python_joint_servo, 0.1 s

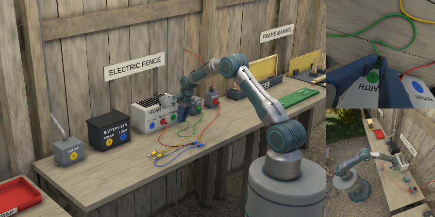R joints 30 51 73 7 44 -13, 672 -346 50, 22 -3 -98, 35 93 5, 12. Torso joints 166. Base. Camera -215 1718 1111, 40 -82 -40, -90 -43 0
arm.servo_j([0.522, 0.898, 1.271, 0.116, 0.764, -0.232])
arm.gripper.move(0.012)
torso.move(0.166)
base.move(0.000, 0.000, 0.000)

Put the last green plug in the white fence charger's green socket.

arm.servo_j([0.519, 0.930, 1.206, 0.110, 0.799, -0.218])
arm.gripper.move(0.002)
